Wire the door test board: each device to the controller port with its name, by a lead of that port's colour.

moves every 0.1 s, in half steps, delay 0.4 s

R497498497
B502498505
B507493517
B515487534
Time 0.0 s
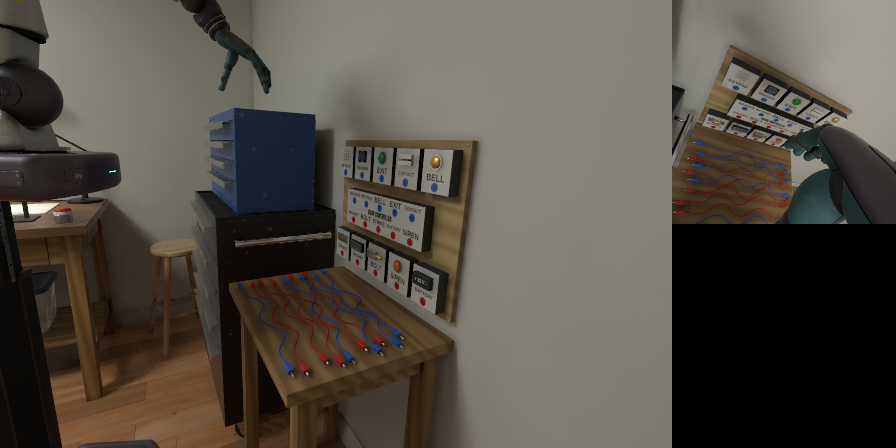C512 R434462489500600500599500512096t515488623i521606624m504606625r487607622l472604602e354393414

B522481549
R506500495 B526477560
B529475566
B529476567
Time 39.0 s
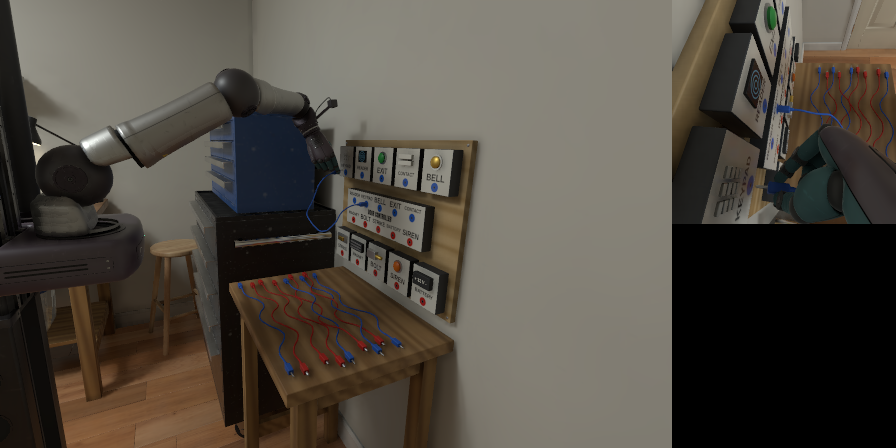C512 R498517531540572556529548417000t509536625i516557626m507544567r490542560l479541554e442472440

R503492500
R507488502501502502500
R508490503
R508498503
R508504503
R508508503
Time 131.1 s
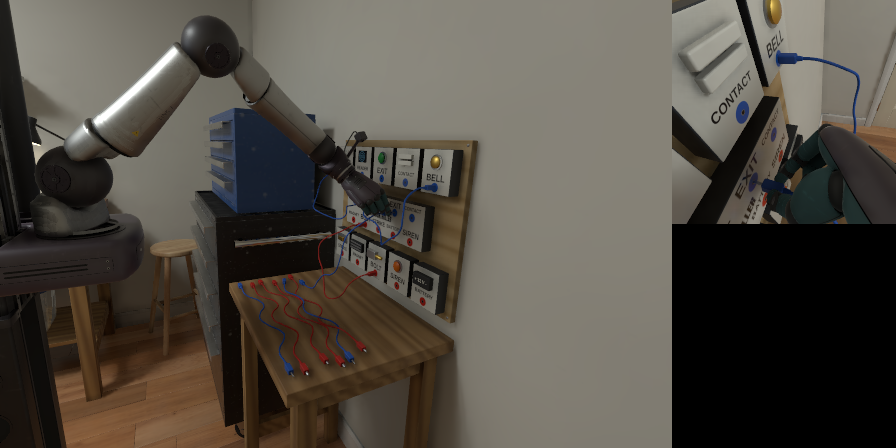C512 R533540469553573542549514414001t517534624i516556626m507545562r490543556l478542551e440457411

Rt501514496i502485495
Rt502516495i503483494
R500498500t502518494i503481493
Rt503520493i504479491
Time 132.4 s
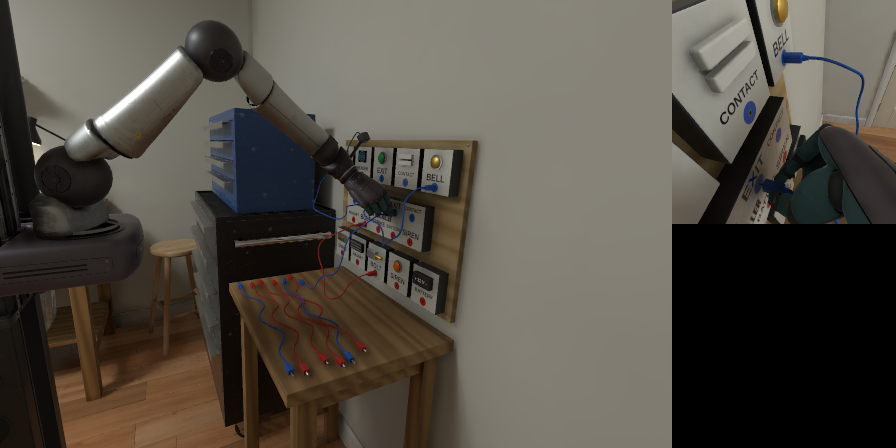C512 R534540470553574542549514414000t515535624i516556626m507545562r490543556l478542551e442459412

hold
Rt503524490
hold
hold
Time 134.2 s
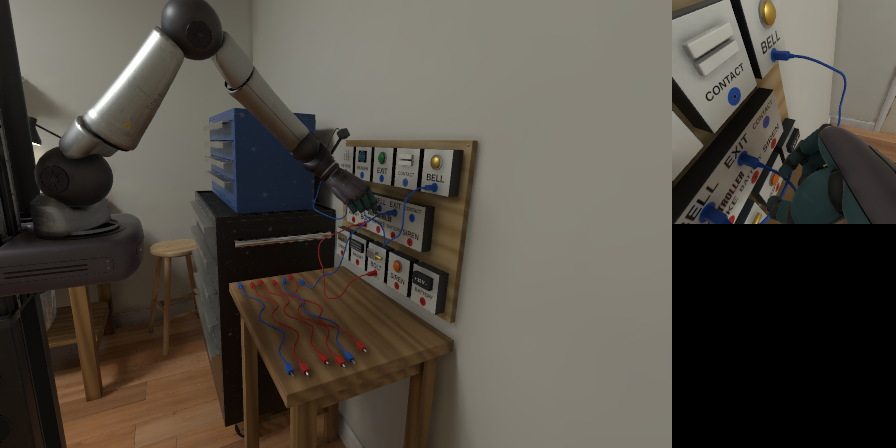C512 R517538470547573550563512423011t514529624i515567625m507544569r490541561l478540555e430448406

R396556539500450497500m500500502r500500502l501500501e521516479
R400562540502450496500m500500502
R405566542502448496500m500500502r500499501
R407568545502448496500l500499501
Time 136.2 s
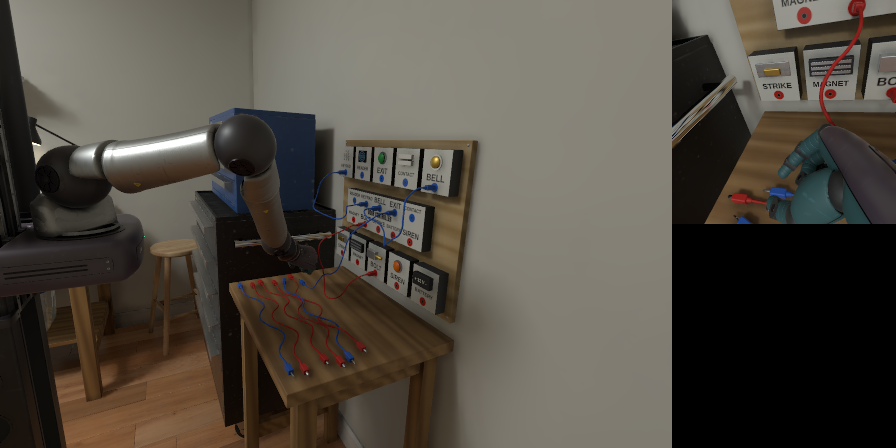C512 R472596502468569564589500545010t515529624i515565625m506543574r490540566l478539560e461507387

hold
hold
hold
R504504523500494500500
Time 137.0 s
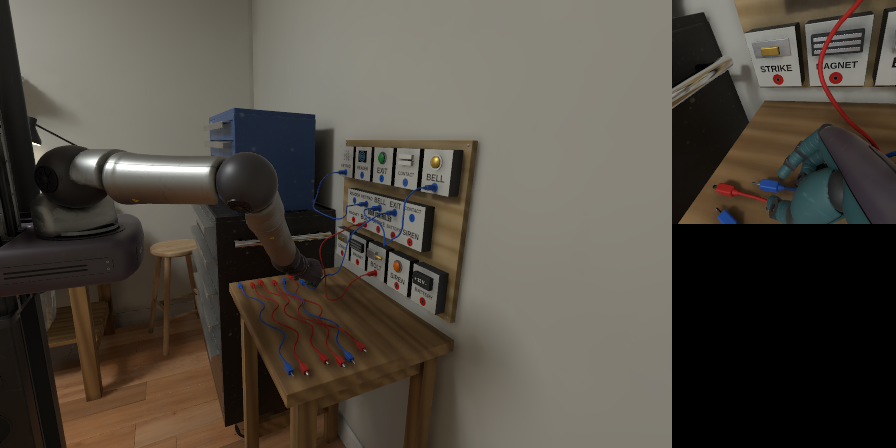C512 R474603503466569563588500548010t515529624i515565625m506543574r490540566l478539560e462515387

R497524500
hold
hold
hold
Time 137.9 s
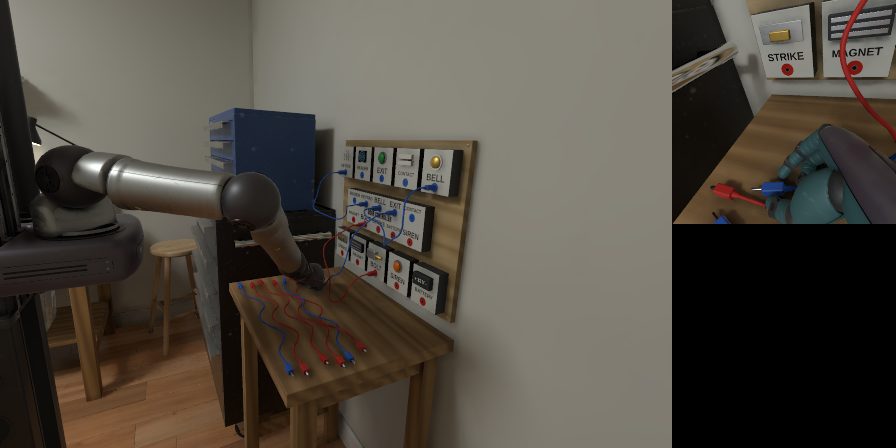C512 R475609508463569562586500551010t516529624i515565625m506543574r490540566l479539560e462523390

R504494502500460500500
R504502502500458500500
R503512500500470500500
R500520500
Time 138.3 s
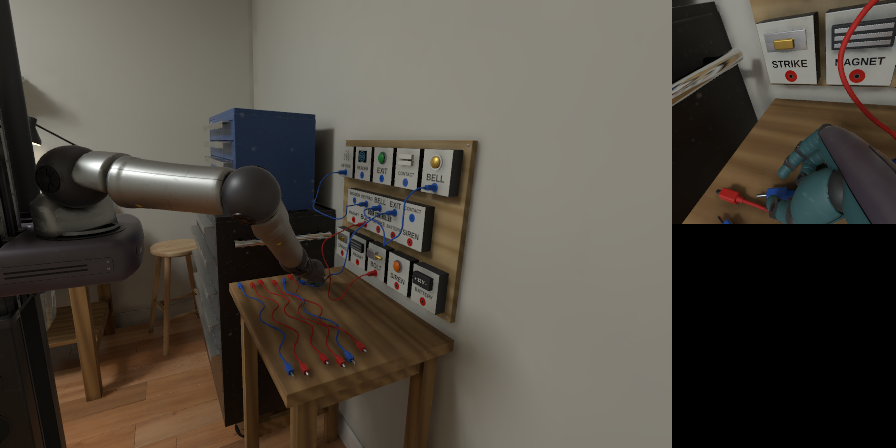C512 R475605509459570559582500557010t515529624i515565625m506543574r490540566l479539560e462522389

R497522500
R496520501
R497512500
hold
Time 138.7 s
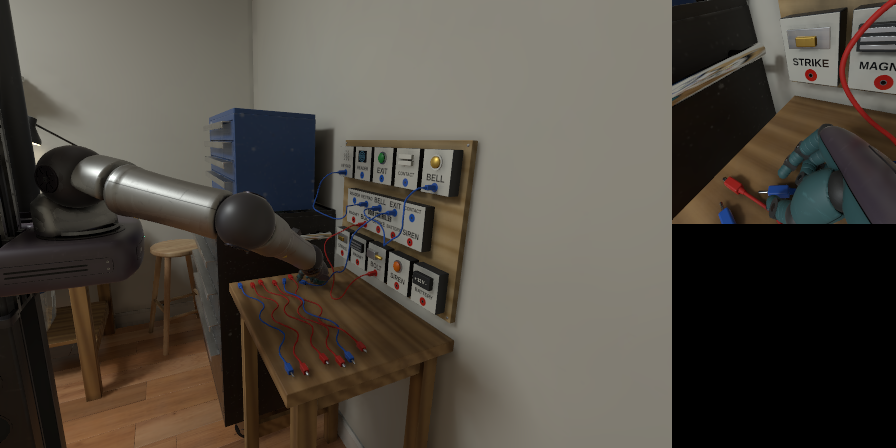C512 R475607509449570550571501571010t515529624i515565625m506543574r490540566l479539560e460533386

R497504500
hold
hold
hold
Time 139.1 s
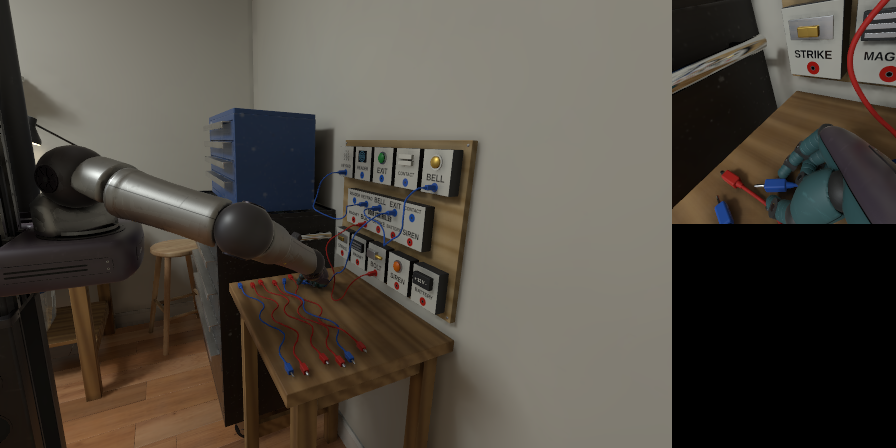C512 R475609509448569550570501571010t516529624i515565625m506543574r490540566l479539560e460535387

Rt498505500i500496500
hold
Rt499505500i501496500
Rt499507499i501495500
Rt498507499
Rt498507499i500496500
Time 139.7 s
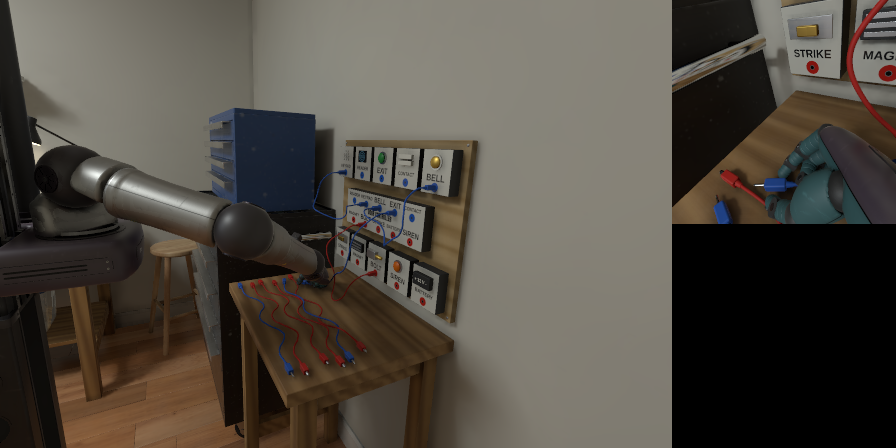C512 R475609509448569550570501571009t516529625i515564625m506543574r490540566l479539560e460535387

Rt498502499i500499500
Rt499506498i500494498m500500499r500500499l500500499
Rt500511497i502489497m500500497r500500497l501500497
hold
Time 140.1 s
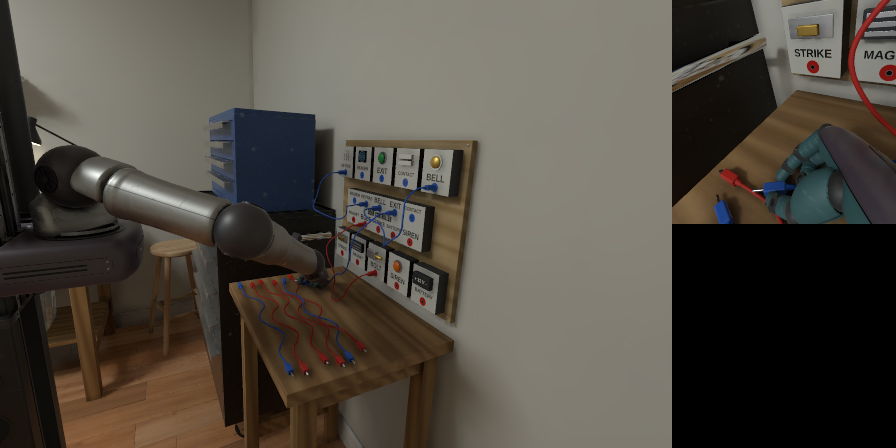C512 R475610509448569550570501571002t516534625i516559626m506543574r490540566l479539560e460536387

R495488497m500500497r500500497l501501497
R489468496500504500500m500500497r500500497l501501497
R475450490499512498500t500511496i501489496m500500497
R456440480499524498500m500500497r500500497l500500498
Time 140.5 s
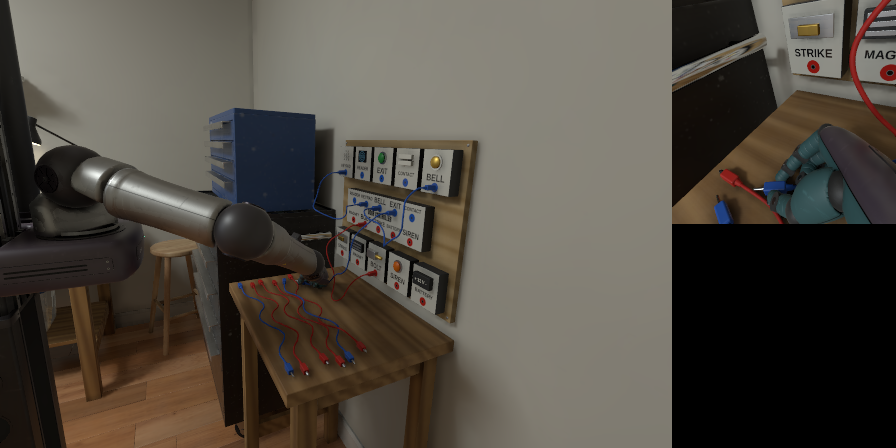C512 R475610509448569550570501571001t516535625i516558626m506544573r490540564l479539558e460536387

R441442469497536500500m500500497r500500497l500500498
R432448461497544503500
R437450457497548503500m500500497r500501498l500501498
R448448455497550503500e485362550
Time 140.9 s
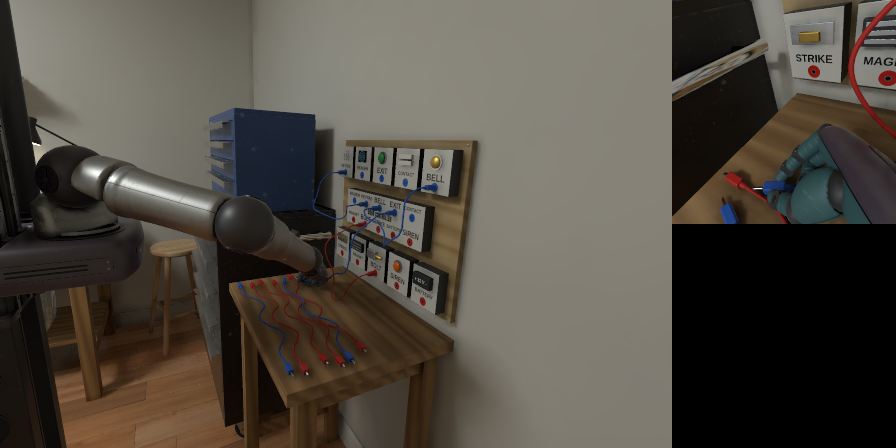C512 R473605508451570552573500569001t516535625i516558626m506544569r490540561l479540555e461525386

R463444453496552501500m500500497r500501498e478378548
R477438454496552501500
R489432457496550501500m500501498r499501499l500501499
R500426460497550503500
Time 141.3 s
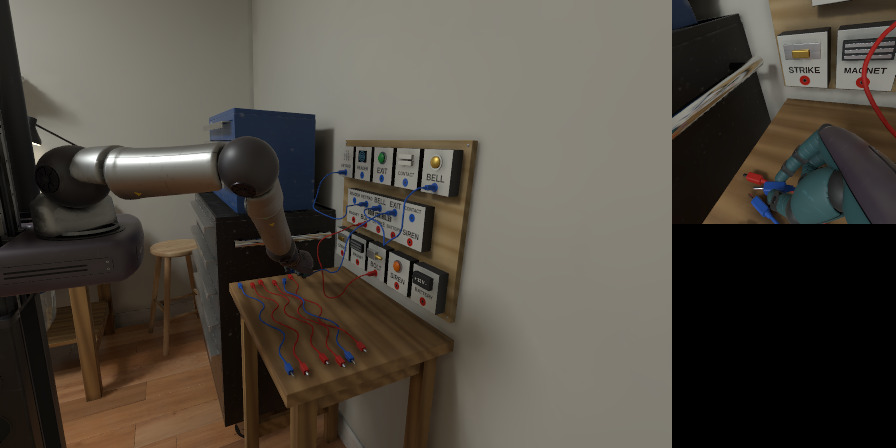C512 R463596503463570561587502550001t516535624i516557626m507544566r490540558l479540552e461499392

R511420464497550503500
R521414466497550503500r500502499
R529410470497550503500
R538408470497552503500
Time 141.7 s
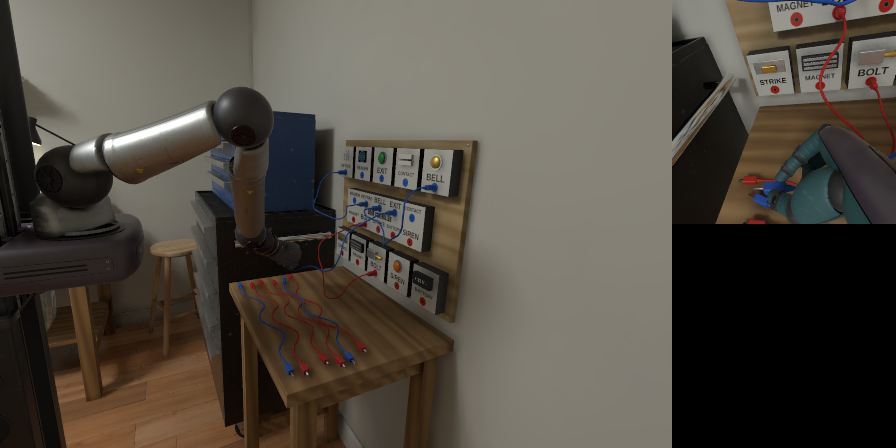C512 R460586497481571568597504523001t516535624i516557626m507544563r490541557l478541551e456482398

R542408472498552504500
R546408474498552504500e420408521
R549408477500550503500
R553408479500550503500
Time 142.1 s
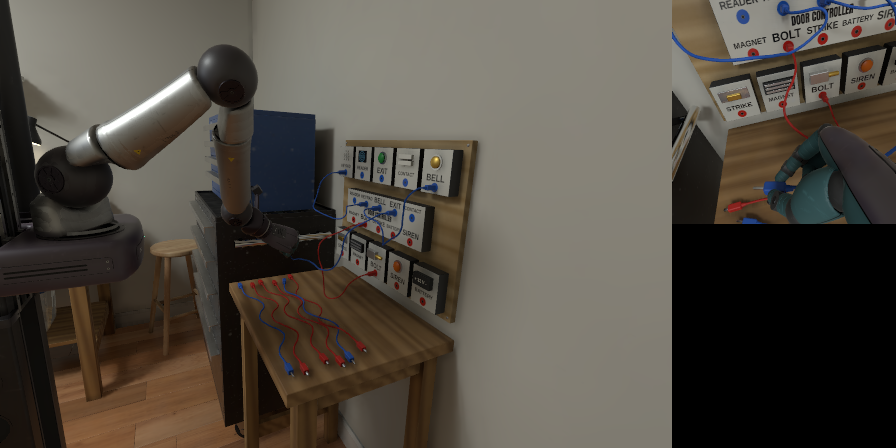C512 R465572491499572569600506495001t516535624i516557626m507545563r490543556l478542551e446465402

R558408479500550503500
R560410481500552503500
R562410484500552503500
R564412485501552504500
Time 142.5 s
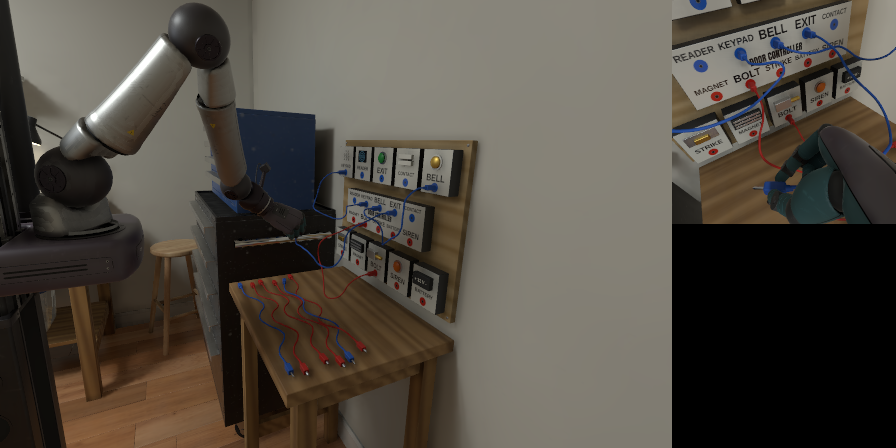C512 R473558487518573566594507467001t516535624i516557626m507545563r490543556l478542551e433451405

R566414485501550504500
R569416488501550504500e498500510
R573418490501550504500
R576418493501552504500
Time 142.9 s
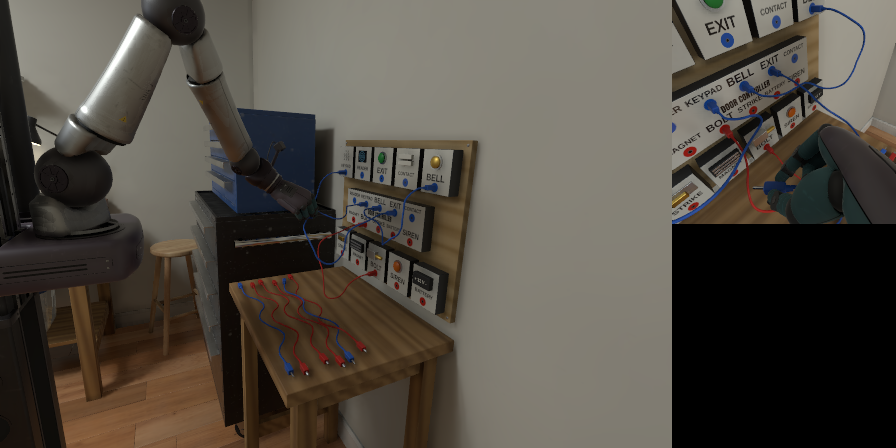C512 R484543484535573559581508442001t516535624i516557626m507545563r490543556l478542551e424443408

R581422496501550504500
R586426502501548504500
R589438508503542503500
R587456515501532502500
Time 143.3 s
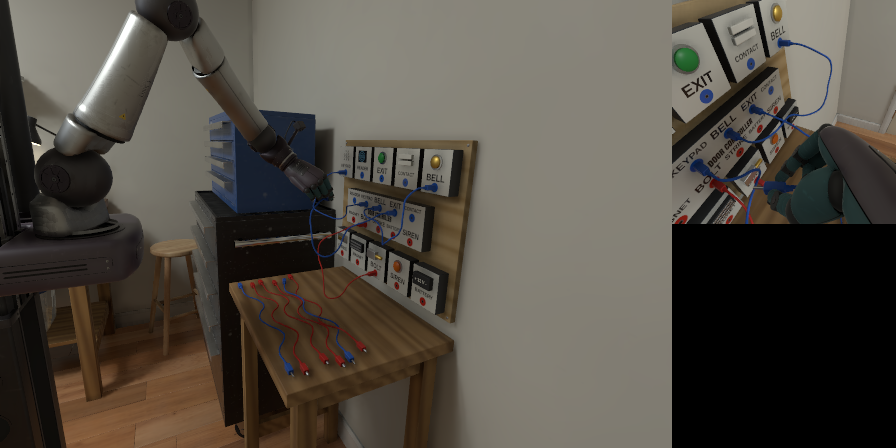C512 R496530482548574547561510422001t516535624i516557626m507545563r490543556l478542551e424444410

R577476519500522500500
R562488520
R543496516
R523498509502502499500
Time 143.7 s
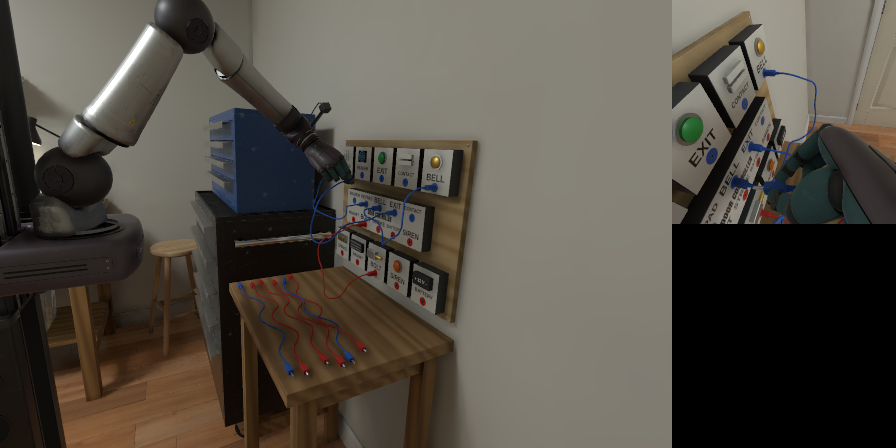C512 R511518482557575534539512409001t516535624i516557626m507545563r490543556l478542551e431450417

hold
hold
hold
hold
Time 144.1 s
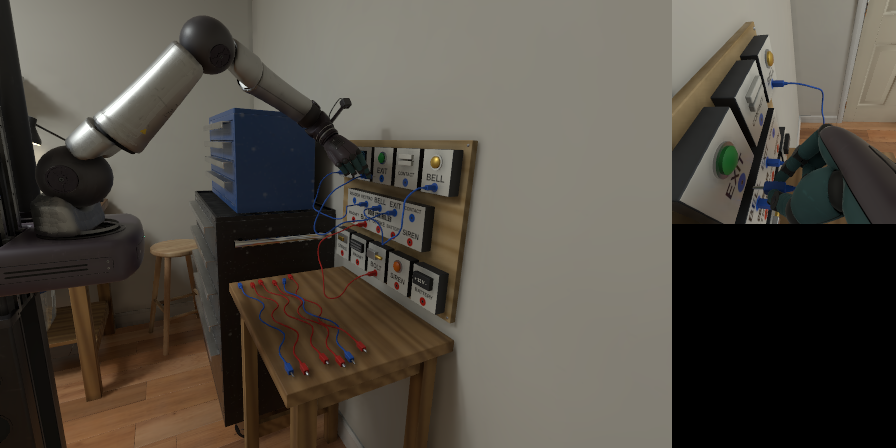C512 R521517485559575530532512406001t516535624i516557626m507545563r490543556l478542551e436455422

hold
hold
R503498497500506500500
R506496498498512501500
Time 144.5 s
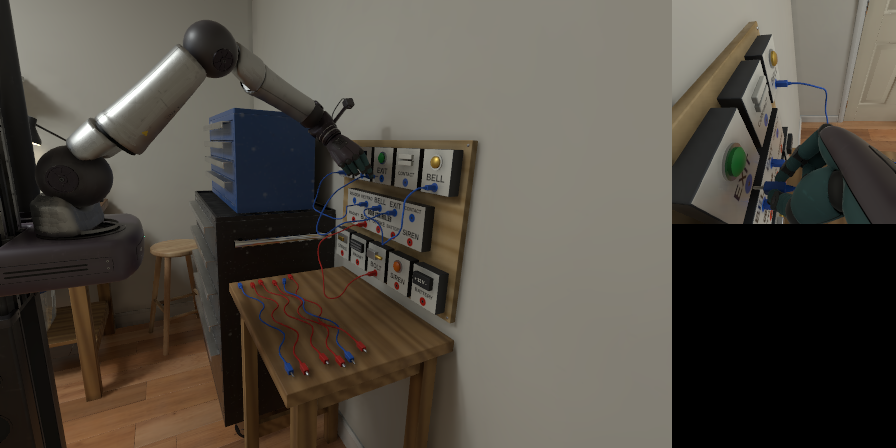C512 R522517486559575530532513406001t516535624i516557626m507545563r490543556l478542551e436455422

R507500499
R508502501
R509506498500504500500
R509508498
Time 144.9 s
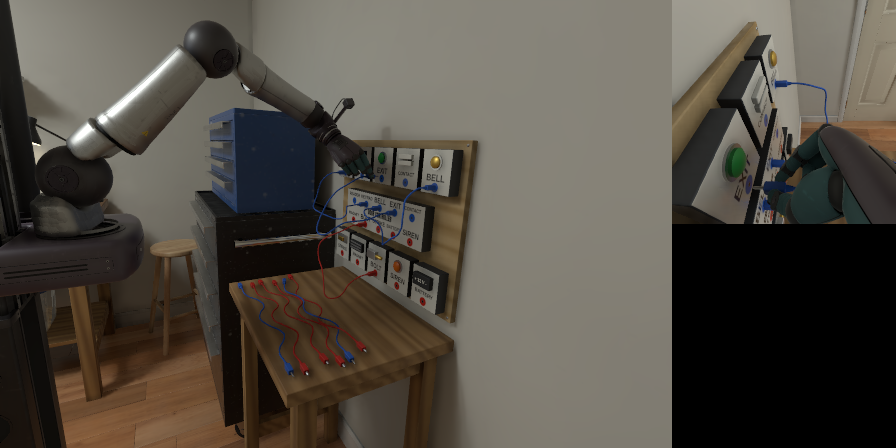C512 R522517486560575529529513405001t516535624i516557626m507545563r490543556l478542551e436456423

R508506501
R510502502
hold
hold
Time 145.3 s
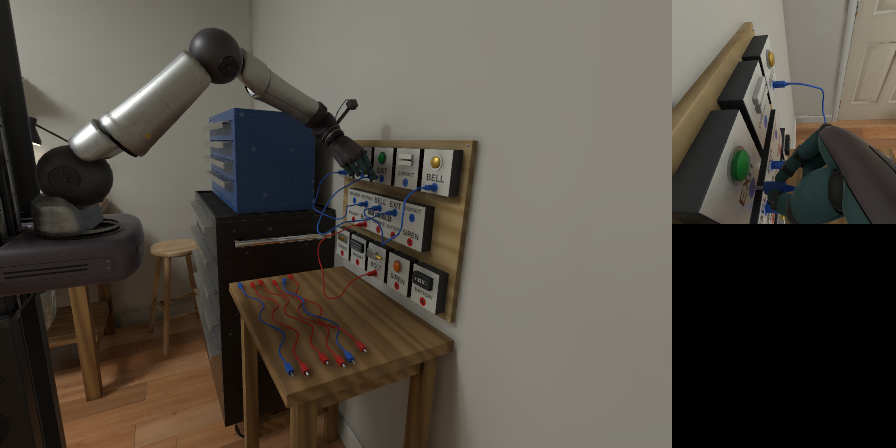C512 R524518486561575526526512404001t516535624i516557626m507545563r490543556l478542551e438458425

R502498499
hold
hold
hold
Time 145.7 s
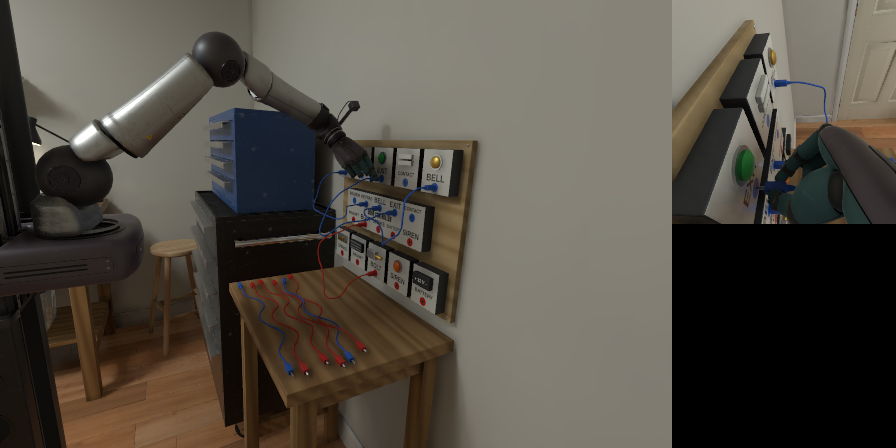C512 R525518486561575526526512404001t516535624i516558626m507545563r490543556l478542551e438459426

hold
R503500503t502517495i503483494m500500501r500500501l500500501
R507500508t503525490i505475489
R509500511t503526490i505474488
R510500512m500500499r500500499
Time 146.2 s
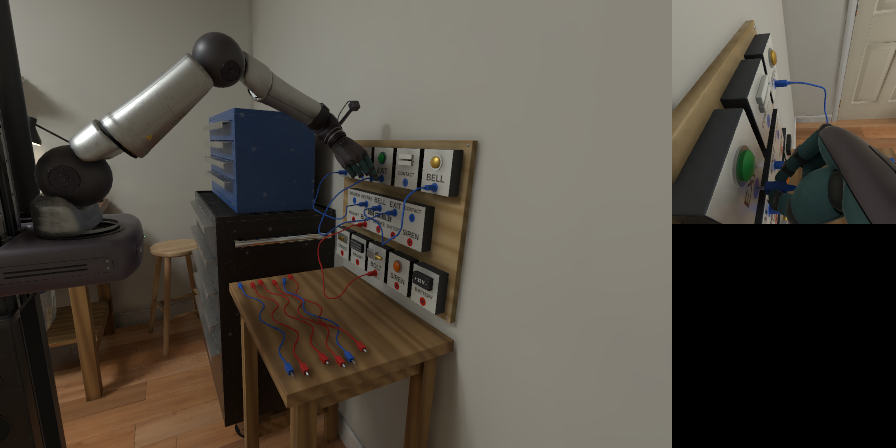C512 R525518486561575526526512404001t515535624i516558626m507545563r490543556l478542551e438459426

R510500512l500500499
R513498512
R515500514
R513502512
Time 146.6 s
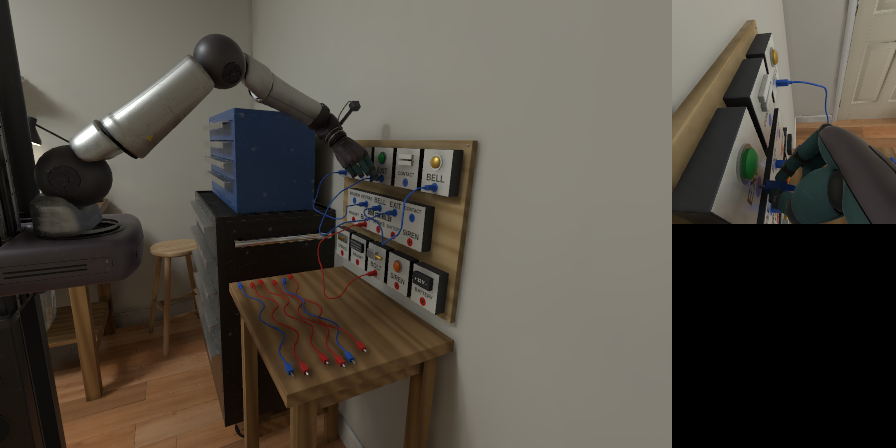C512 R526518487561575526526512404000t515537624i516558626m507545564r490543557l478542552e439461428

R509502511t508523491
hold
hold
Rt509522491
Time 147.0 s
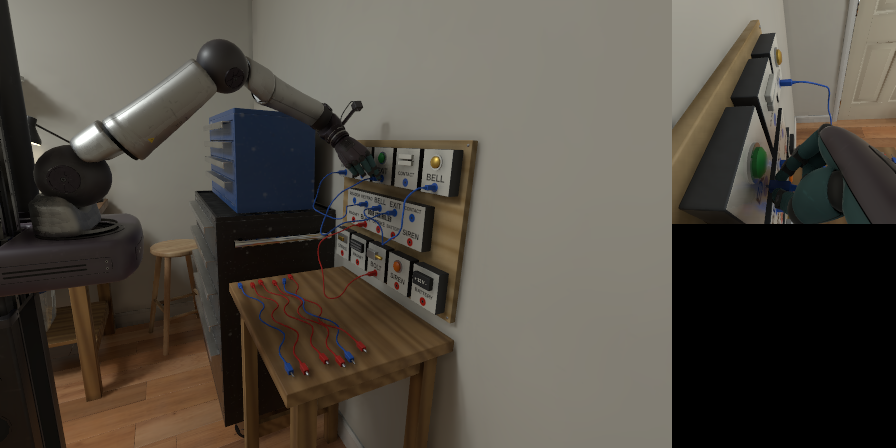C512 R528518489561575525525512404000t512538624i516558626m507545563r490543556l478542551e440462429

hold
hold
hold
R501500502t505511496i502486495
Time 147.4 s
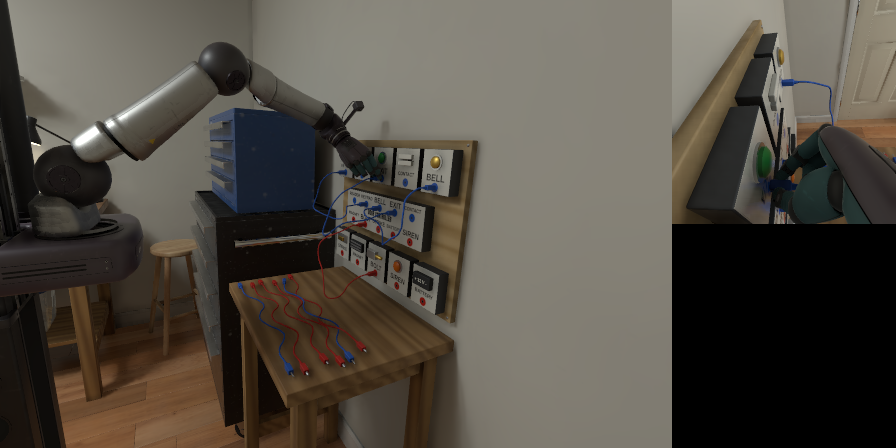C512 R528518489561575525525512404000t512539623i516559626m507545563r490543556l478542551e440463430

R497498497500500500500t499500500i500499500
R485496489t500498500i500502500
R471496478500502500500t500496500i500503500
R452500459500506500500t502492500i500506499m500500502r500499502l500499501
R438504440499510498500t502491500i499505499m500497504r500497503l501497503
R430522421499516498500t503494500i500502499m500500505r500498506l500499504
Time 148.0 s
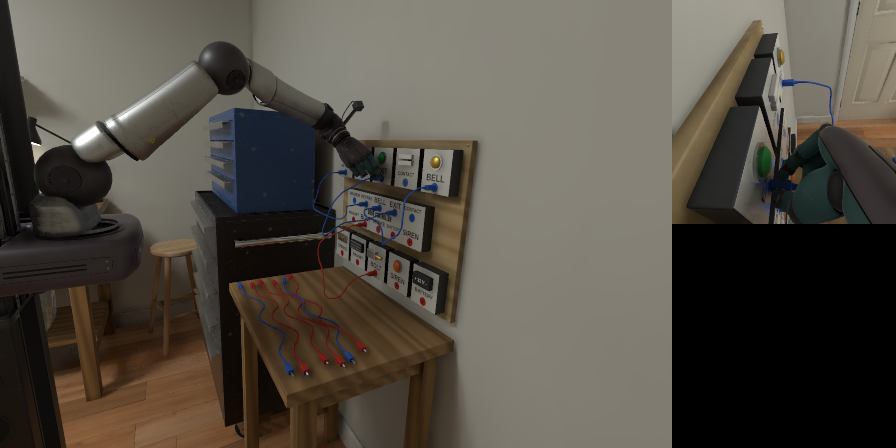C512 R528517489561575525525512404000t511538624i515561627m507545563r490543556l478542551e440462429

R428540406499520498500t502497501m500500504r500499504l501499503
R431558398499524498500m499501507r500500503l500501504
R434568396497526497500r500500502l501499504
R439574395496528498500m500500505r500500502l501499504
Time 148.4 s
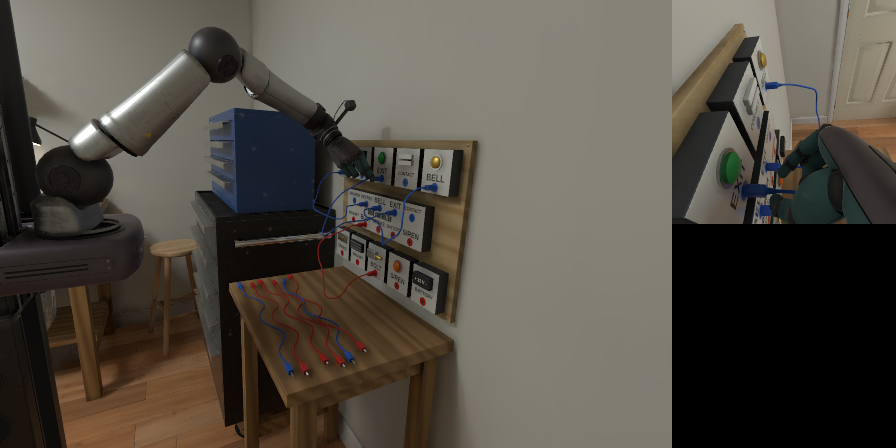C512 R521518483562575523522511403010t513530624i515566625m507543565r490541558l478540553e437457425

R443578396496528498500m500500502r500500502
R445584399497528500500r500500502
R451590400497530500500m500500501r500500502
R455596404497530500500r500500502e526522491
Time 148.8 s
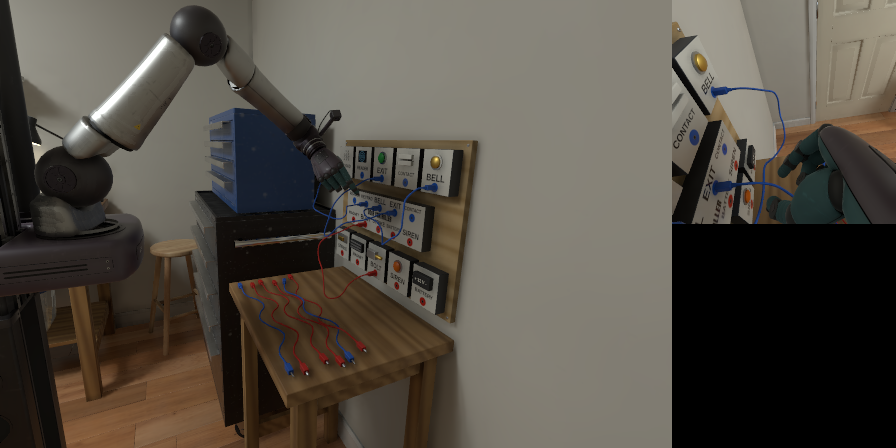C512 R509529465566574513508510401011t514528625i516566625m506544573r490540563l479539558e432450417

R460600408496530498500i499499500e537532494
R469606411496530498500
R474610417496530498500
R481616422496530498500
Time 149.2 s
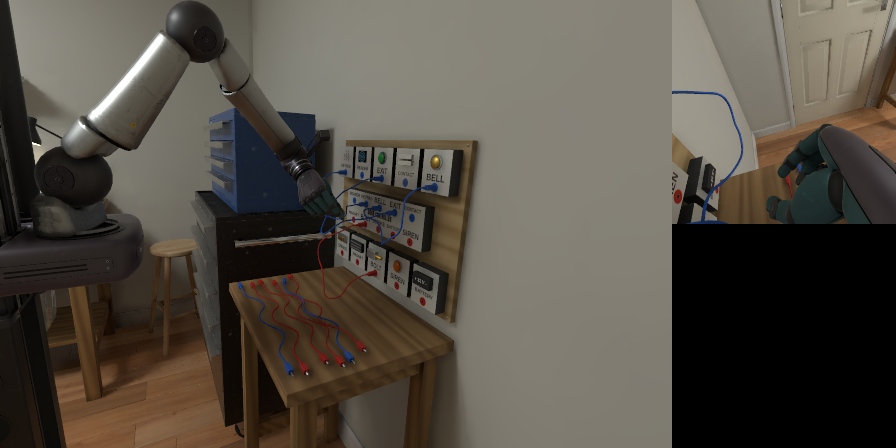C512 R501543449568574501492508401011t514528625i516566625m506544574r490540565l479539559e433451415

R489620428496532498500
R501624436496534498500
R513626447496538498500
R527620464494542500500
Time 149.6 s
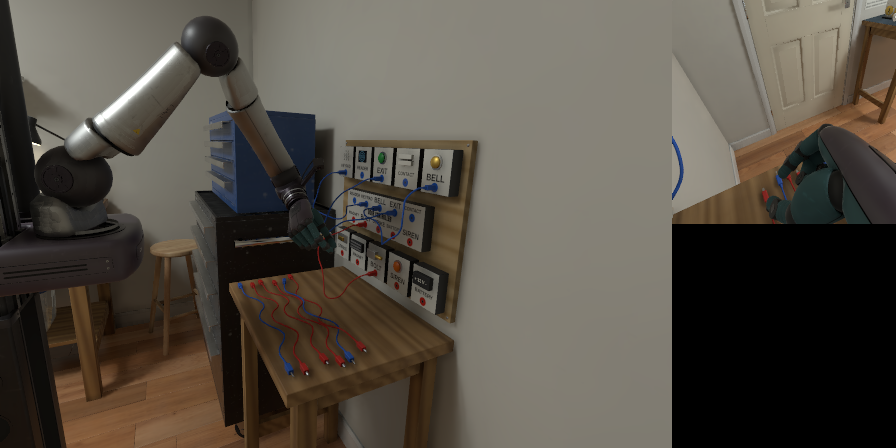C512 R496561434568573488476506403011t514528625i515565625m506544574r490540566l479539559e441459415

R543612482494546500500
R556594504494548500500
R564578522494546500500
R564562529494540500500
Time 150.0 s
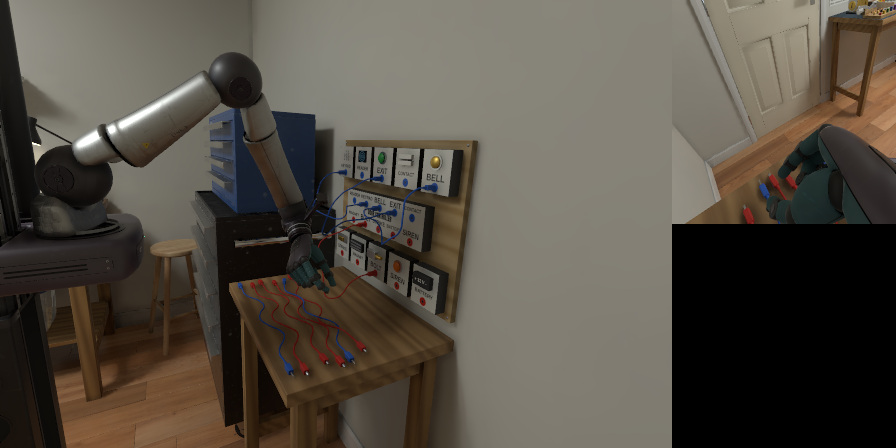C512 R498581425564572472456504410011t514528625i515565625m506544574r490540566l479539559e451475419

R560554527494534500500
R548548517497526500500
R536542506499516498500
R521528497
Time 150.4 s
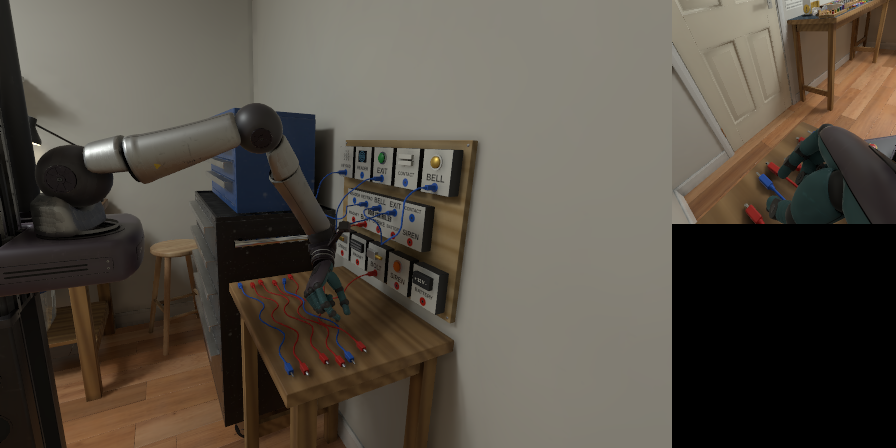C512 R507595426554570454435501424011t514528625i515565625m506544574r490540566l479539559e458496426

hold
R503504497500500500500
hold
R499500498
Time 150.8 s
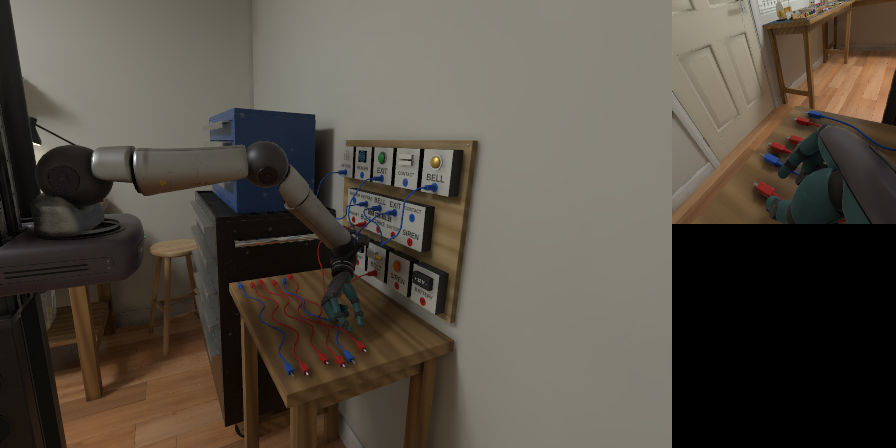C512 R514602428548569447426500433011t514528625i515565625m506544574r490540566l479539559e459511431

hold
R501504489
R507512471
R508522464
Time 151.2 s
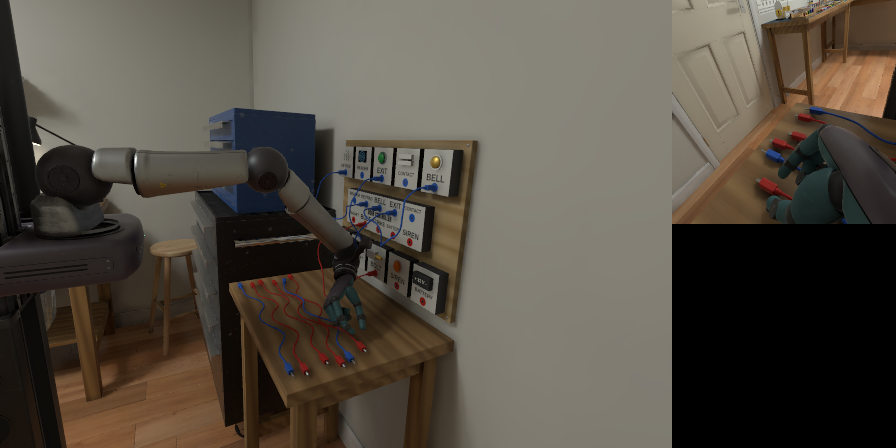C512 R514603428548569447426500433011t514528625i515565625m506544574r490540566l479539559e459512431

R507530471
R504530483
R501524492
R500516494
R500508497502498499500
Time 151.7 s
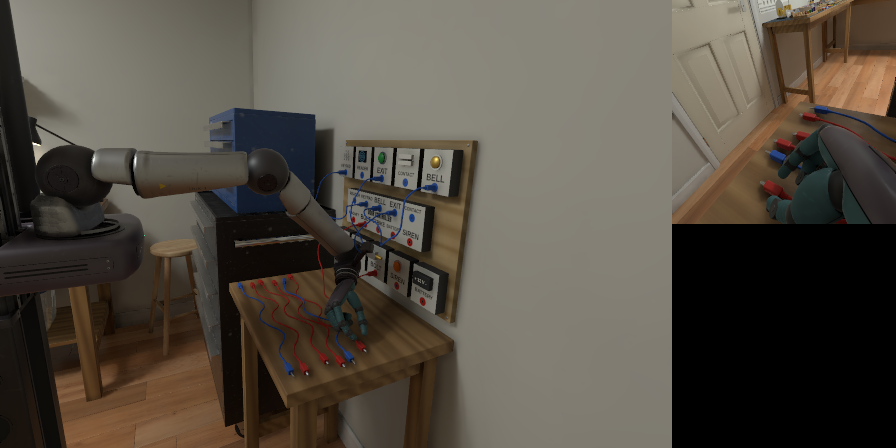C512 R515606423548569447426500433011t514528625i515565625m506544574r490540566l479539559e460514429

hold
hold
R499502498500500500500
Rl500500501
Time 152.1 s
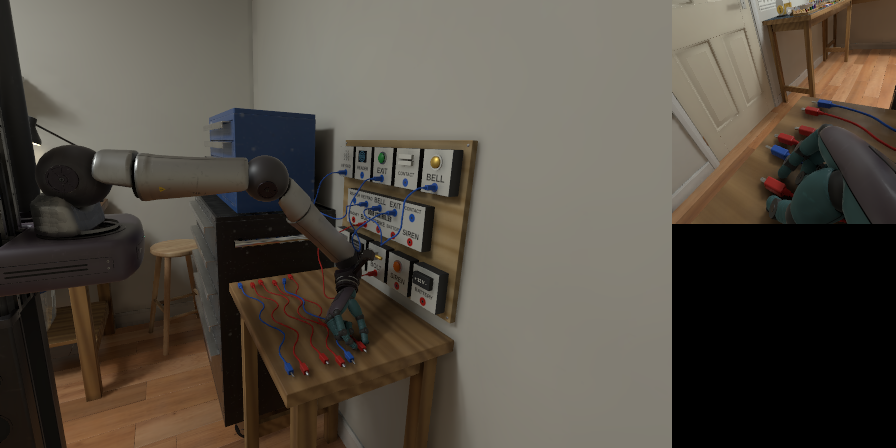C512 R516609423549569447426500433010t515529625i515565625m506544574r490540566l479539559e460517429

Rt499505500i500496500
hold
Rt499505500i500495500
Rt499506499i501495500
Rt499506499i501495500
Ri501495500
